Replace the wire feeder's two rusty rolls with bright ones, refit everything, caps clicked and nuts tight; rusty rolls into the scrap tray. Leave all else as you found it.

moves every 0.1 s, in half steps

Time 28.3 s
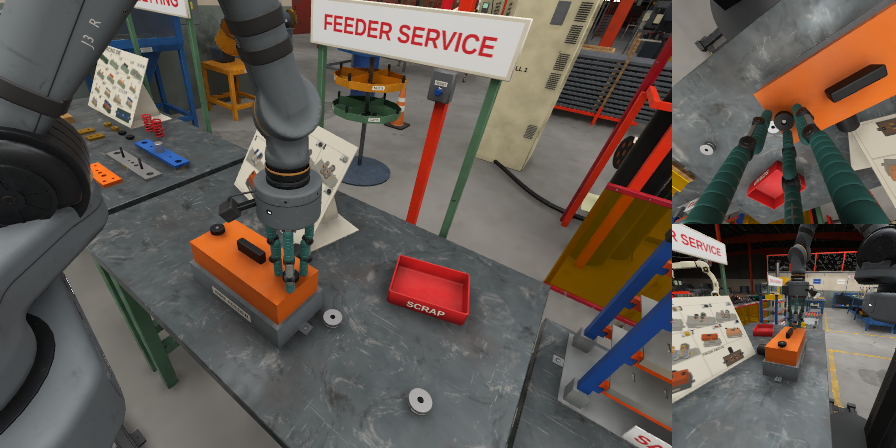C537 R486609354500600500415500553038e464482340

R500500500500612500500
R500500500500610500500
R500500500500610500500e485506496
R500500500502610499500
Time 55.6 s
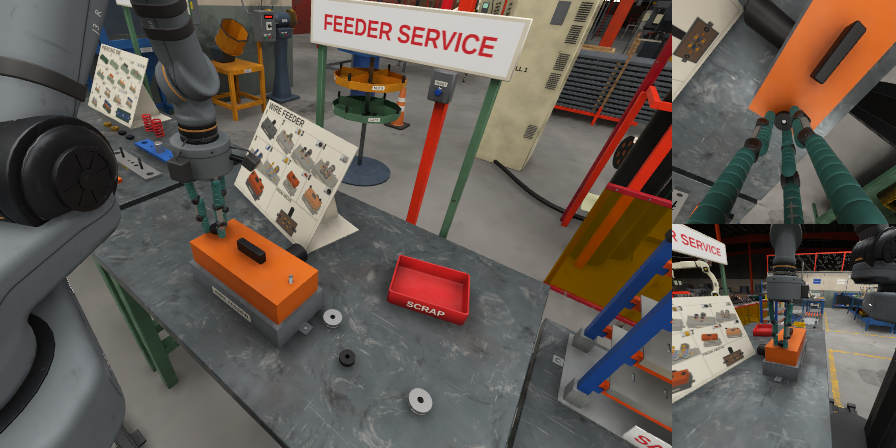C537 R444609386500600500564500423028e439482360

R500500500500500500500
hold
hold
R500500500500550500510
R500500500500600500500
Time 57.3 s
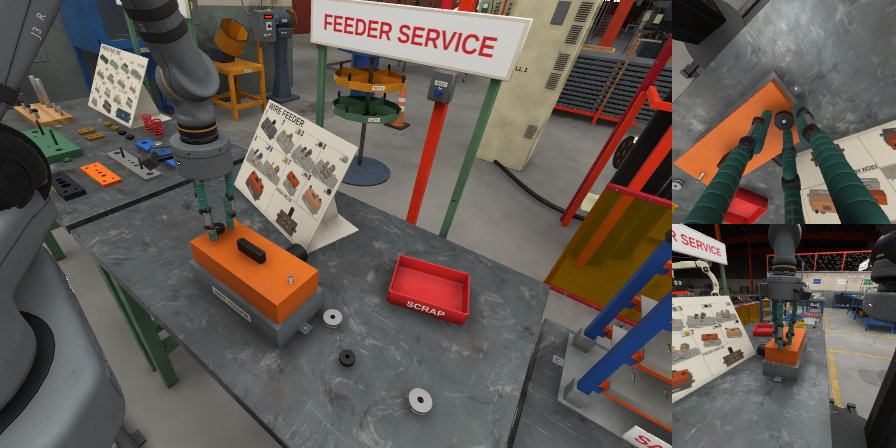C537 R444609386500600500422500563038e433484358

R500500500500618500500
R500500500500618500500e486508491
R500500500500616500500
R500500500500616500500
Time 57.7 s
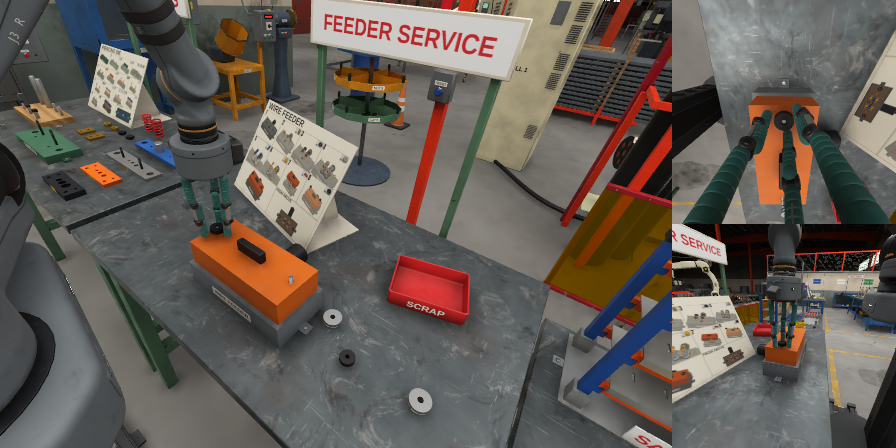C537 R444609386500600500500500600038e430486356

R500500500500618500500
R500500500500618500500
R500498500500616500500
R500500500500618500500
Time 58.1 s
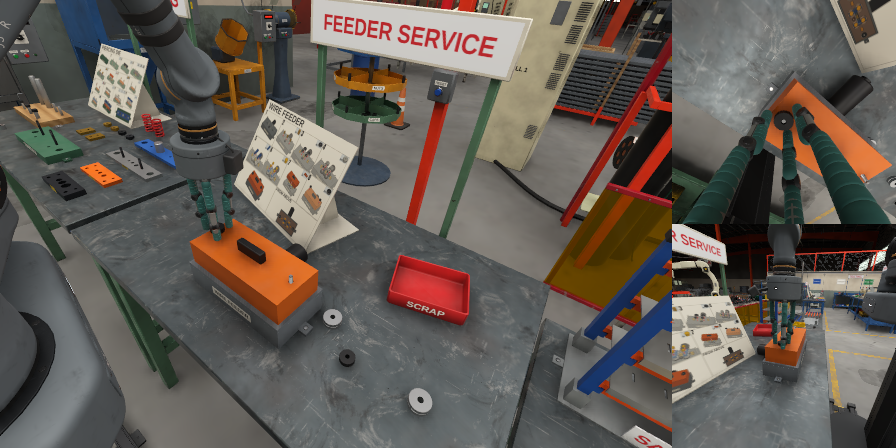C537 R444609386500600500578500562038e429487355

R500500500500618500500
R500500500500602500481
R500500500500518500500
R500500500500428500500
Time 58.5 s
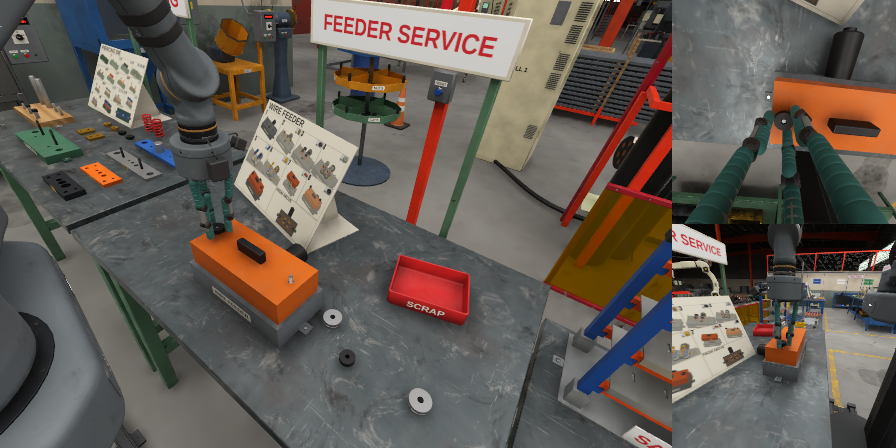C537 R444609386500600500596500528029e428487354

R501500502502388499500
R500500500502382499500
R500500500499382498500
R500500500499382498500e504496505
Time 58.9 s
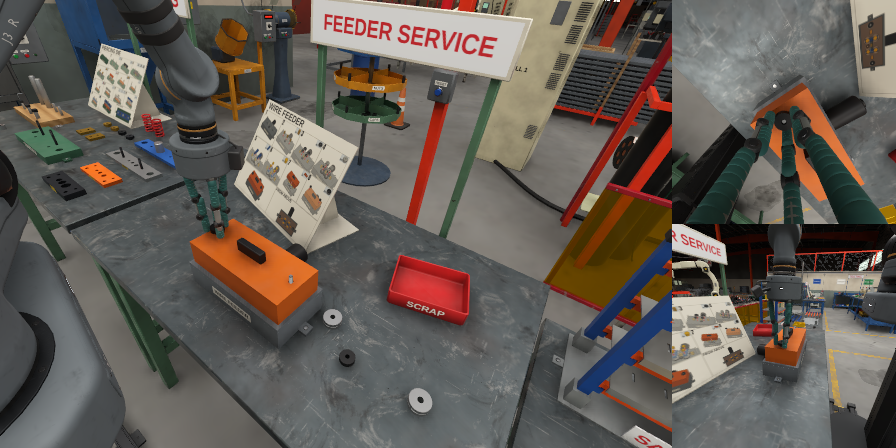C537 R444609386500600500538500592028e430486356

R500500500500382500500
R500500500500382500500
R500500500500382500500
R500500500500382500500
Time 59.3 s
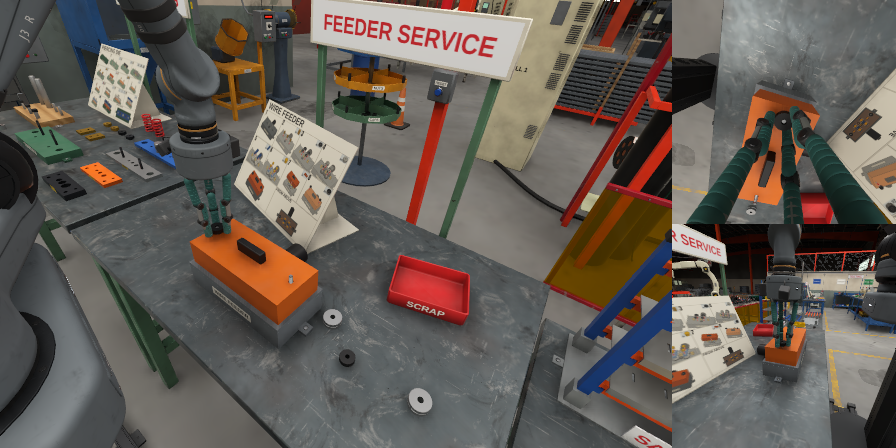C537 R444609386500600500451500587028e431485357

R500500500502382499500
R500500500502382499500
R500500500500382500500e504498502
R500500500499382498500
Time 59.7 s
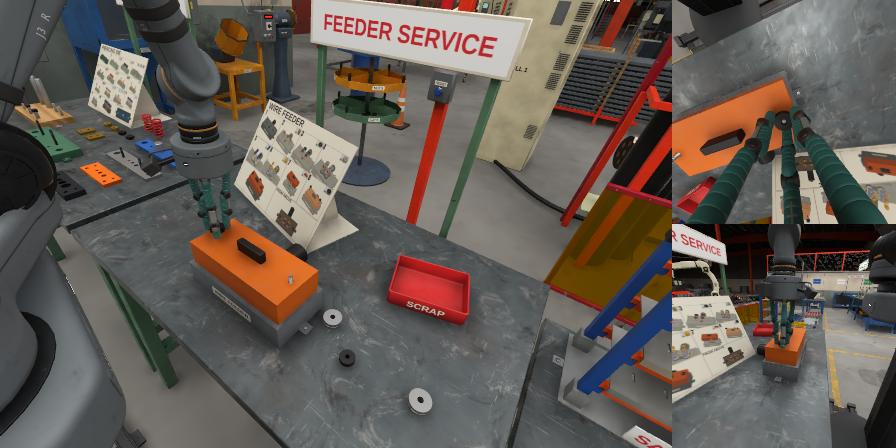C537 R444609386499600500401499516028e433484358

R500500500500382497500
R500500500502384499500
R500500500500382500500
R500500500500382500500
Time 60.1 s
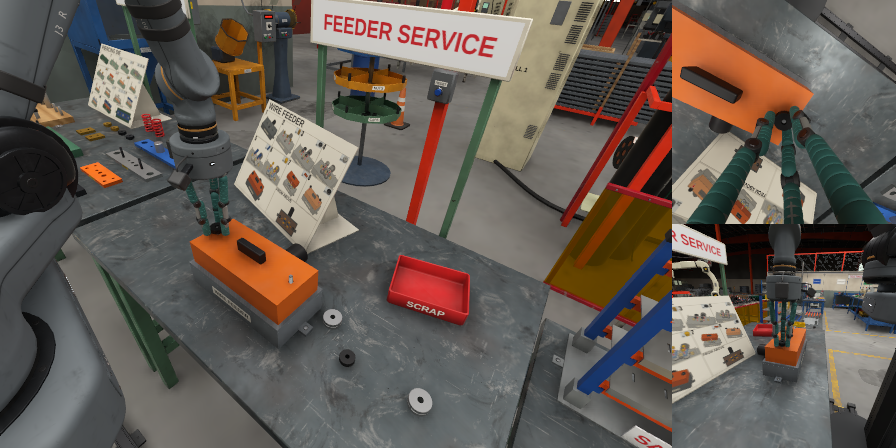C537 R444609386500600500426500433028e435483359

R500500500502382499500
R500500500502384499500
R500500500500382500500
R500500500500382500500
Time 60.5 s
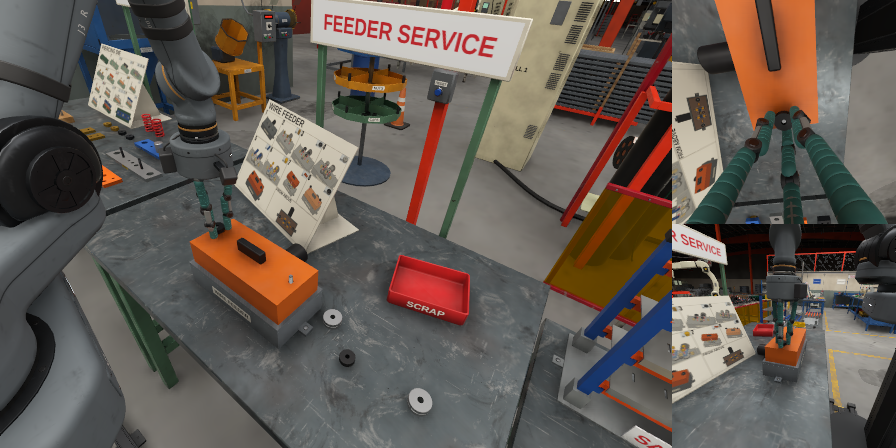C537 R444609386499600500506500400028e438482359

R500500500502382499500
R500500500502390499500
R500500500502432499500
hold
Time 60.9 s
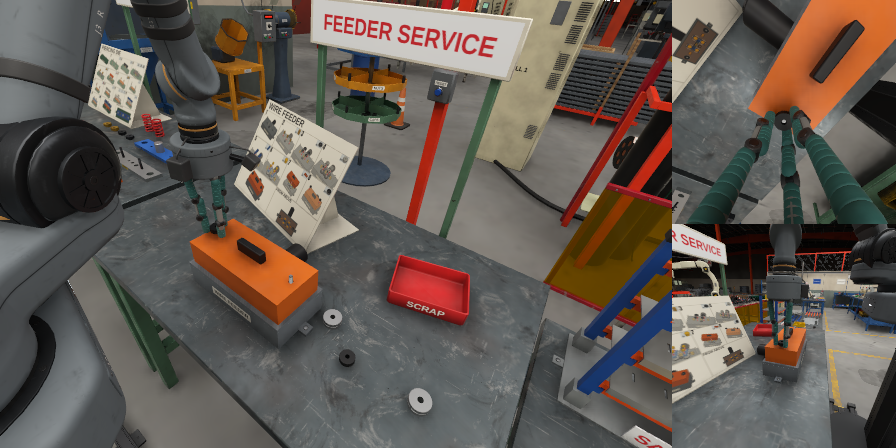C537 R444609386499600500564500423028e440482359

hold
hold
R500500500500550500510
R500500500500598500500e483502500
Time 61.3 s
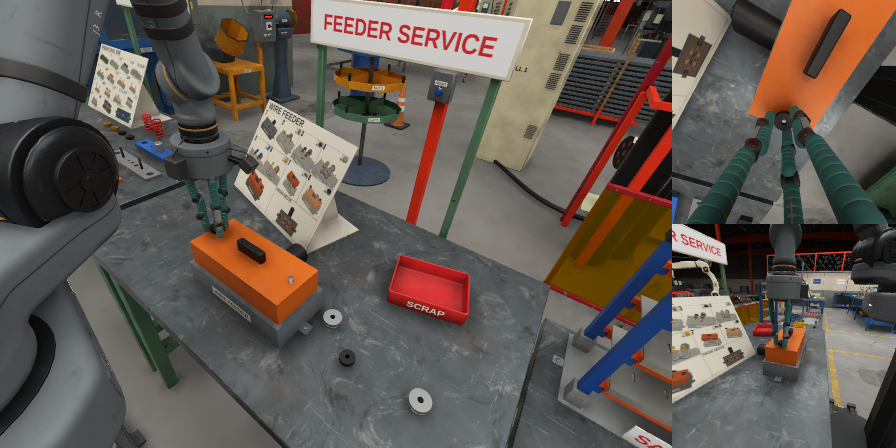C537 R444609386499600500543500409030e439482359

R500500500500616500500
R498500501500618500500
R501500502500618500500
R502500499500616500500
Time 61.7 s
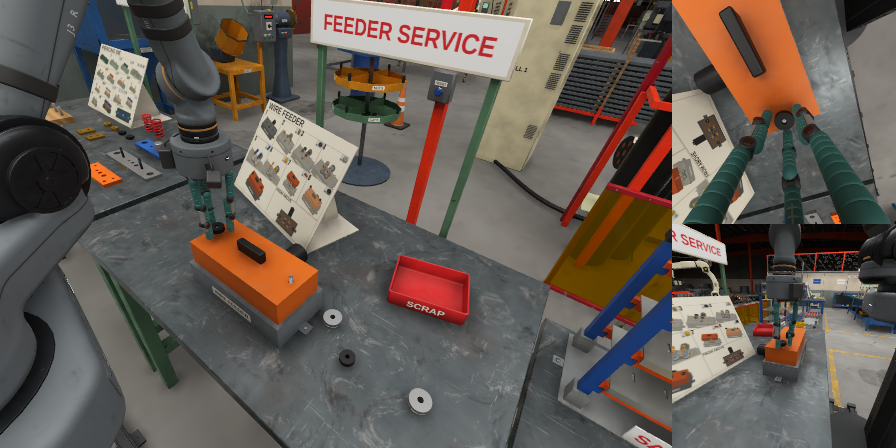C537 R444609386499600500457500410038e436483359

R500500500500616500500
R500500500500618500500
R500500500500618500500
R500500500500618500500
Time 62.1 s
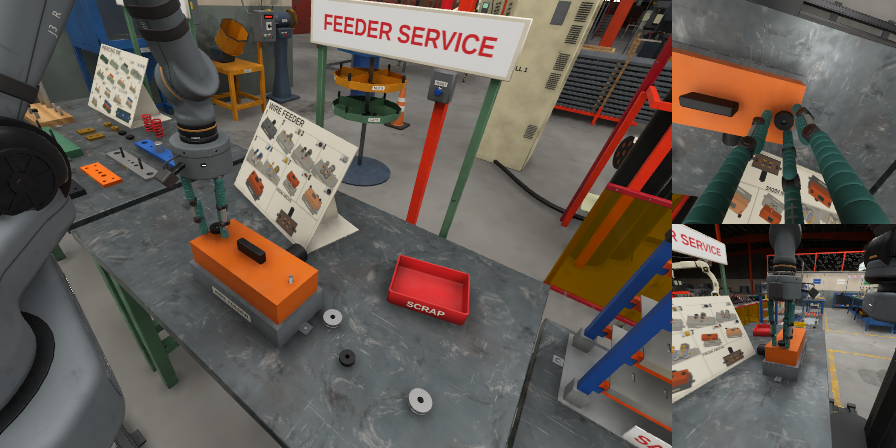C537 R444609386500600500403500478038e434483358

R500500500500616500500
R500500500500616500500
R500500500500618500500
R500500500500616500500
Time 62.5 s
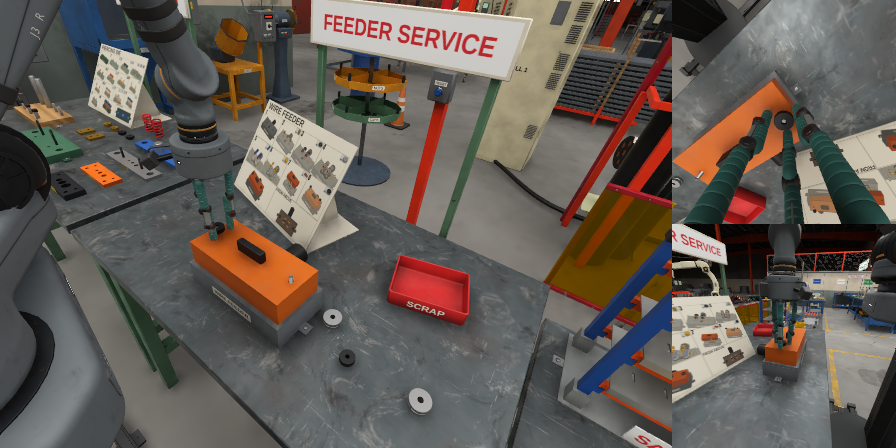C537 R444609386500600500421500562038e432484358

R500500500501616502500
R500500500501616502500
R500500500500616500500e486508491
R500500500500618500500
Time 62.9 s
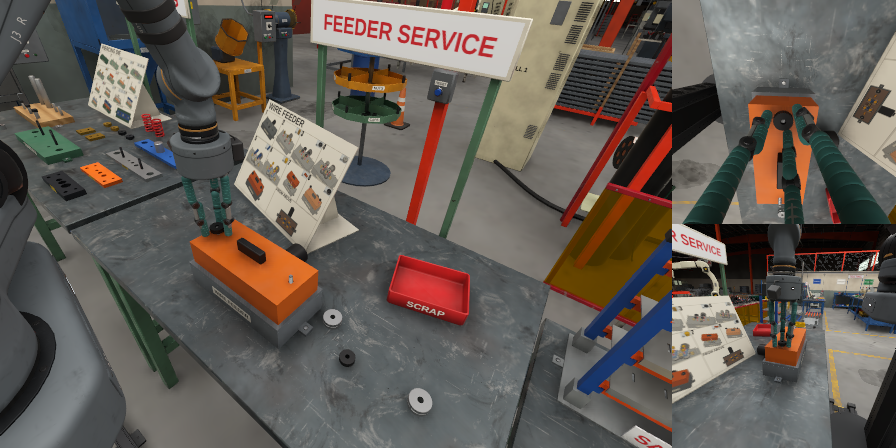C537 R444609386500600500498500600038e431485356

R499500498500618500500
R500500500500618500500
R501500502500616500500
R500500500500608500481
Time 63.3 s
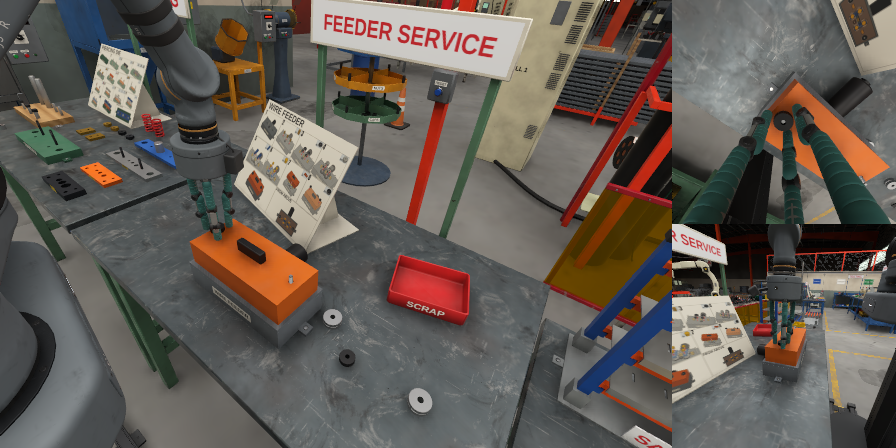C537 R444609386500600500576500565038e429487355

R500500500500566500500
R500500500500524500500
R500500500
hold
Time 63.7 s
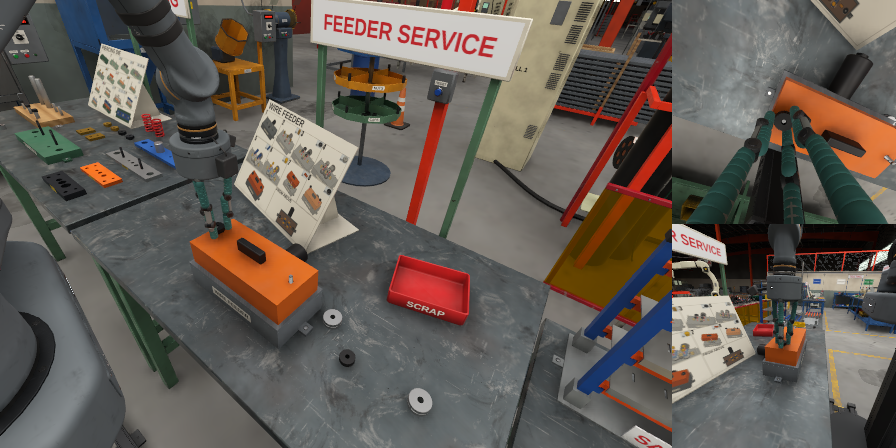C537 R444609386500600500588500548028e428487355

hold
hold
hold
hold
hold
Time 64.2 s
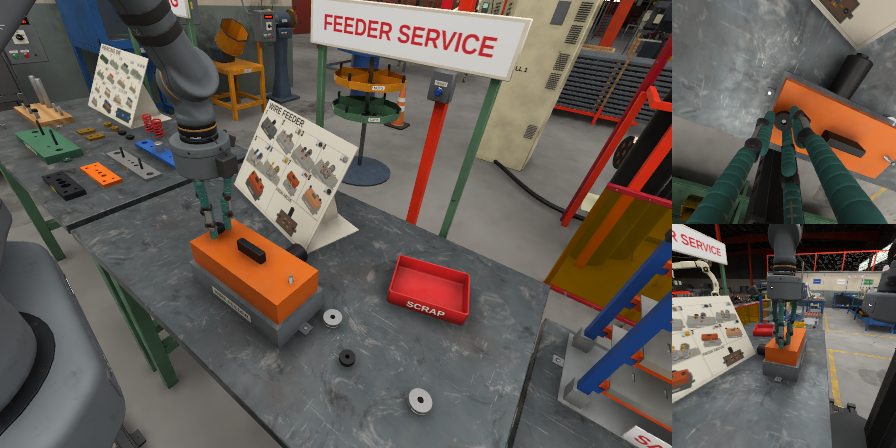C537 R444609386500600500588500548028e428487355

R500500500500450500500
R500500500499400498500
R500500500499384498500
R500500500500384500500
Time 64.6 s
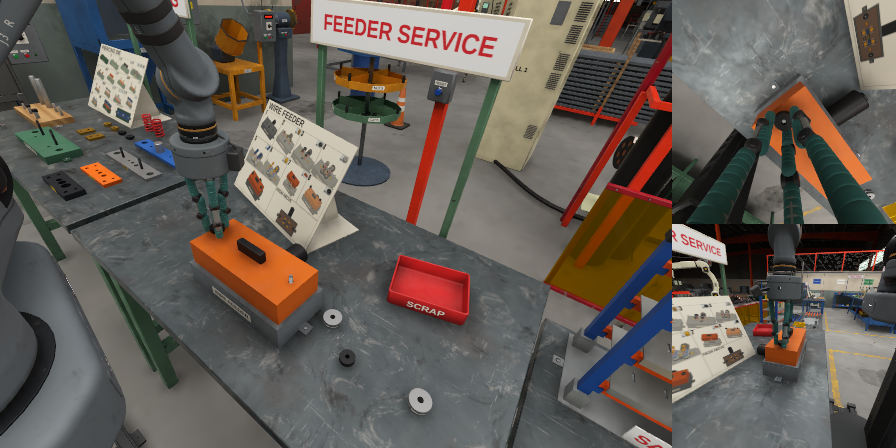C537 R444609386500600500546500589027e429486356

R500500500500384500500
R500500500502382499500
R500500500502382499500
R500500500500384497500e500500503
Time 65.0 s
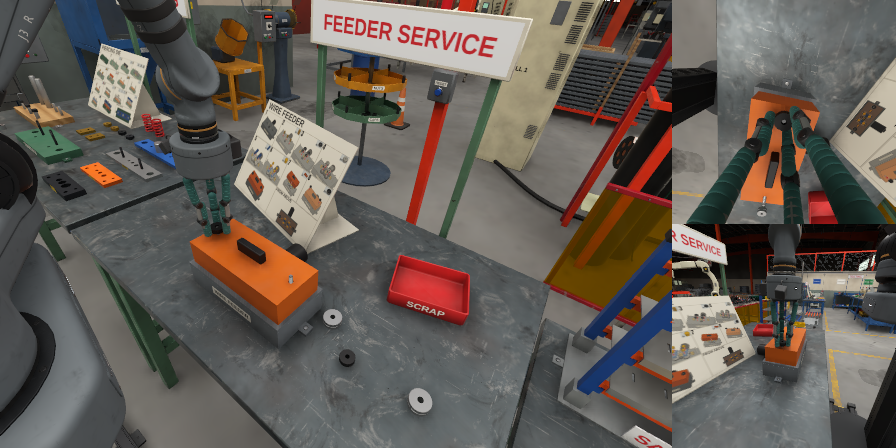C537 R444609386499600500459500591027e432485357

R500500500500384497500
R500500500500382497500
R500500500500382500500
R500500500500382500500
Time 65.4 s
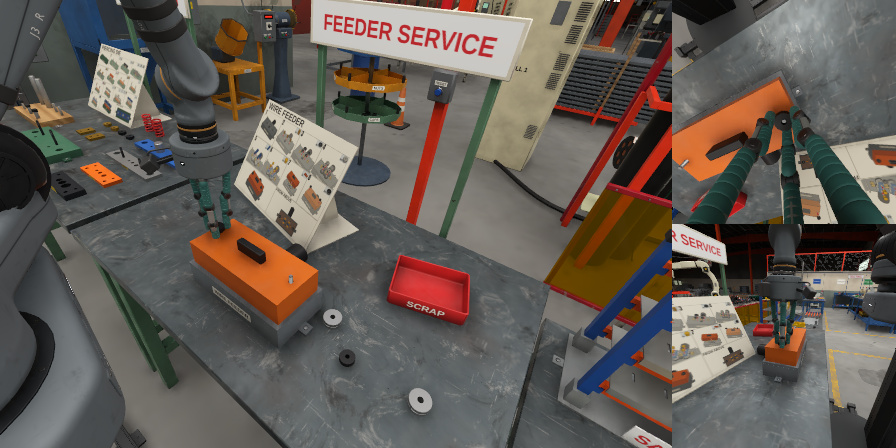C537 R444608386500600500403500526027e433484358

R500500500499384498500
R500500500499384498500
R500500500502382499500
R500500500502382499500
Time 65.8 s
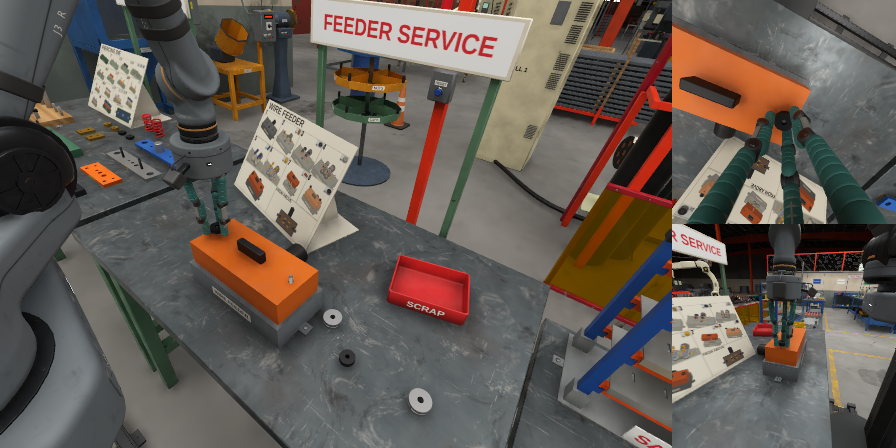C537 R444608386499600500419500441027e435483358

R500500500500382497500
R500498500500384497500
R500498500500384500500
R500498500500384500500e502498499
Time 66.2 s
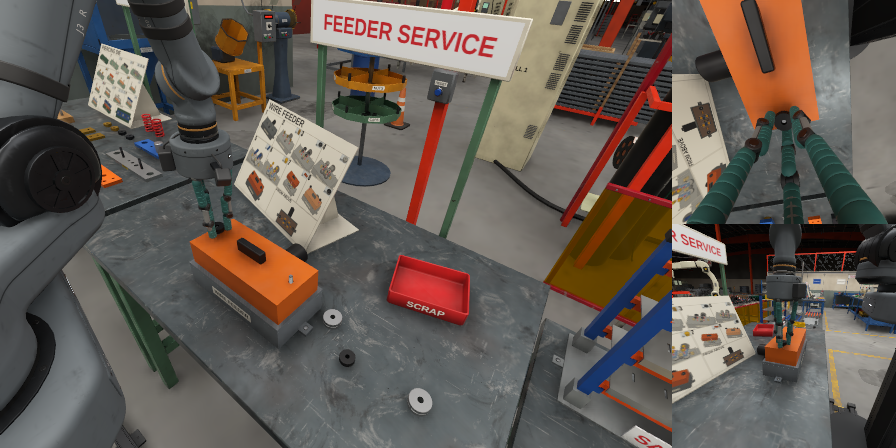C537 R444608386499600500495500400027e438482359

R500496500502382499500
R500496500502392499500
R500498500500432500500
hold
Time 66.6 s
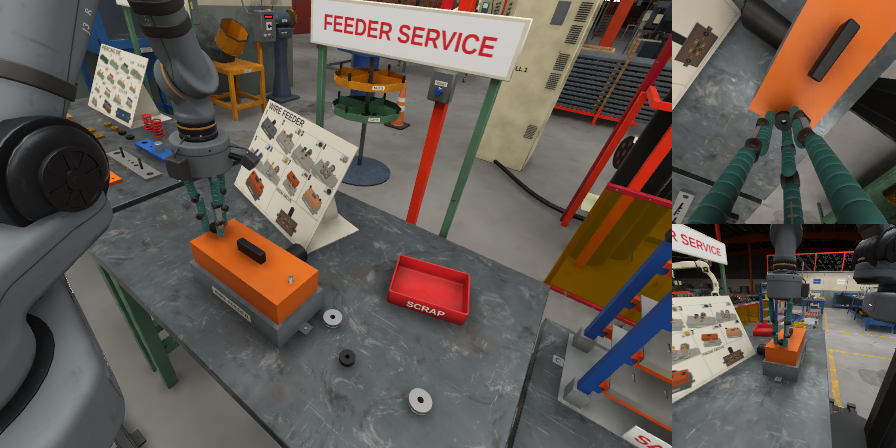C537 R444608386500600500563500423027e438482359

R500500500500498500500
R500500500
R500498500
R500492500
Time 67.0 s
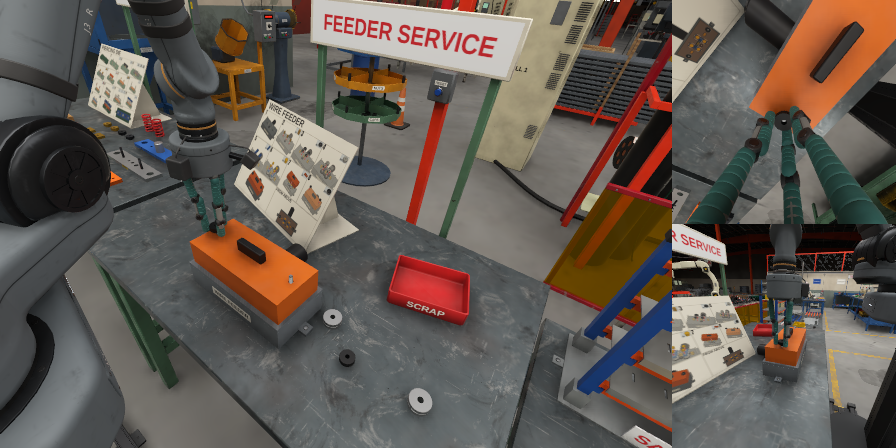C537 R444608386500600500564500423027e438482359

R500482500
R501472504500508500500
R502470516500520500500
R504486542500536500500
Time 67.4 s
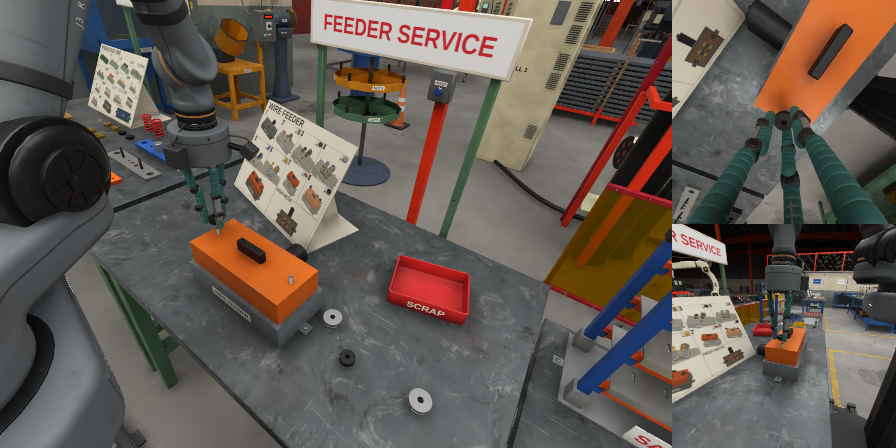C537 R444602388500600500558500419027e438479355

R508506571500548500500
R511526589500558500500
R511542592500562500500
R509558583503564500500
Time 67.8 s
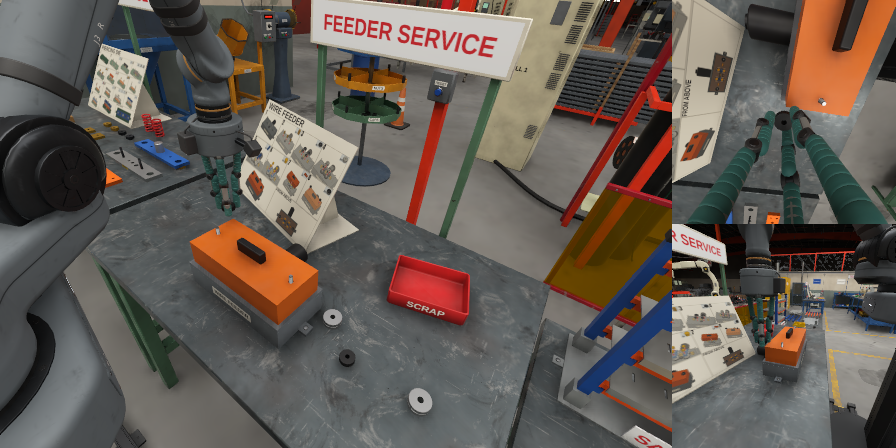C537 R446607405500600498520498402027e438489367

R508572571504566499500
R507584560504566499500
R505590551503564500500
R505586536503558500500
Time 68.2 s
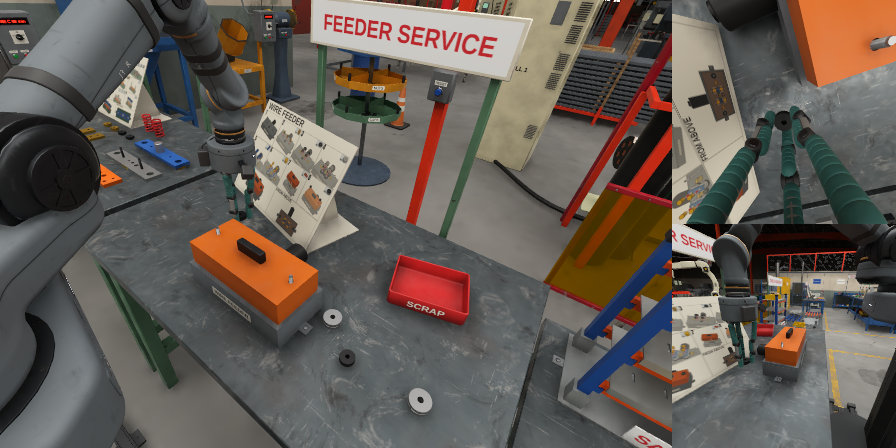C537 R447625418499600498470498404027e440507381

R503576525504548499500
R501556514504532499500
R499536506502516499500
R500518500502506499500
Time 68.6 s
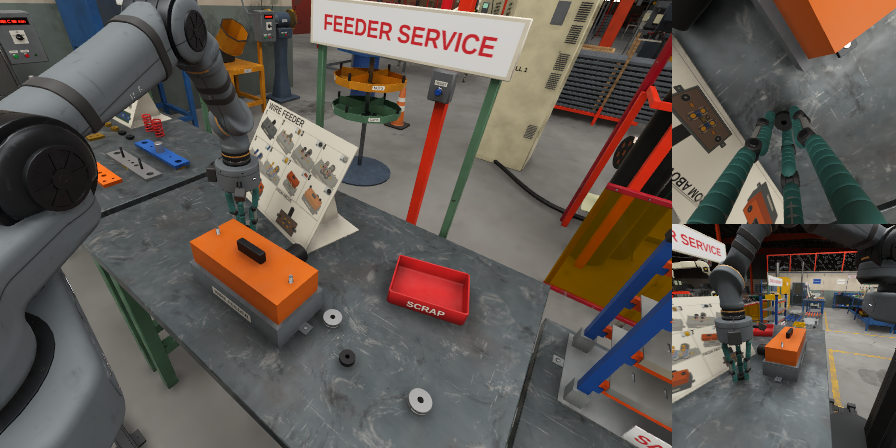C537 R448638422500600499447499415027e440518385

hold
hold
hold
R500500500500500500514
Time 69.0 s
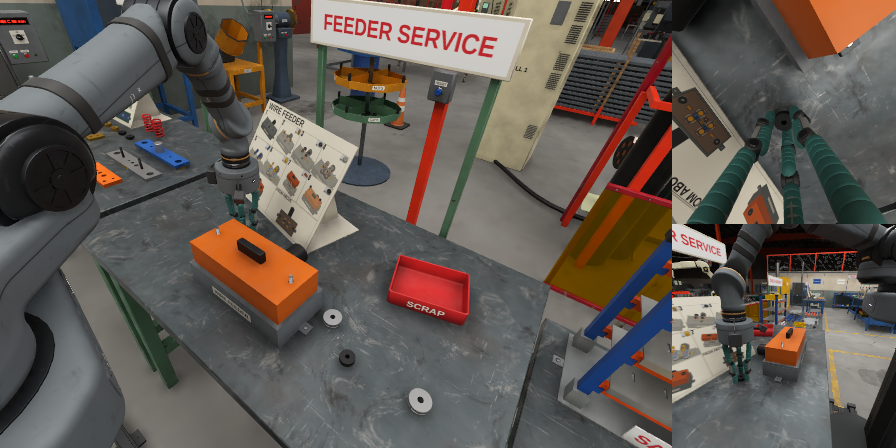C537 R448639422500600500446500416027e440518385

hold
hold
hold
R500496500500502500503
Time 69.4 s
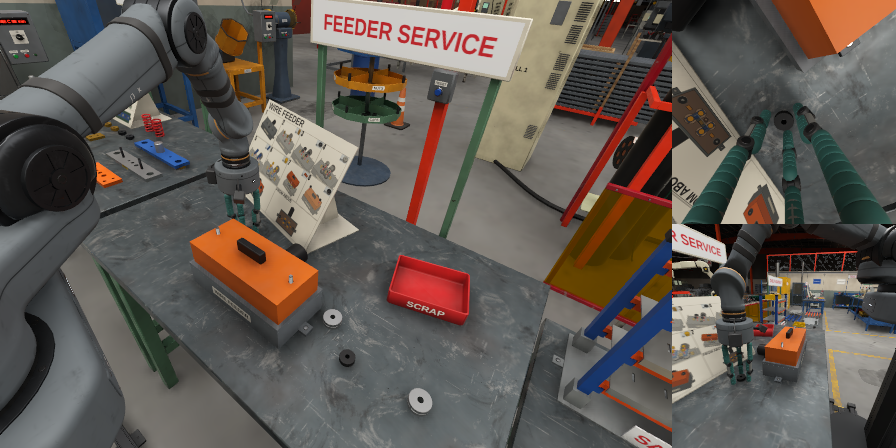C537 R448639422500600500446500416042e440518385

R500478500500506500500
R500456497500516500500
R503440490498534501500
R505436484498550501500
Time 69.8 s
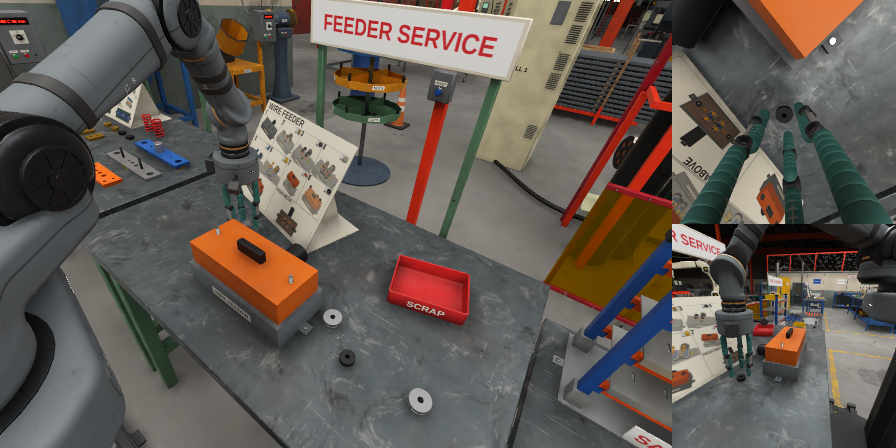C537 R448630421500600500435500424045e440512383

R508436477500556500500
R510438473500558500500
R512438469498558501500
R512440466498558501500
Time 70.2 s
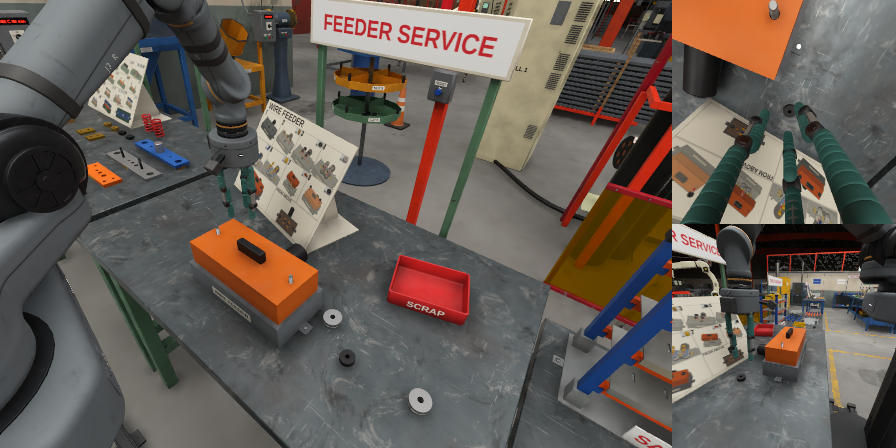C537 R450616416500600501409500459045e439499375

R514448462497558500500
R515456454497558500500e493464460
R518466447498558501500e496468458
R520474440498558501500
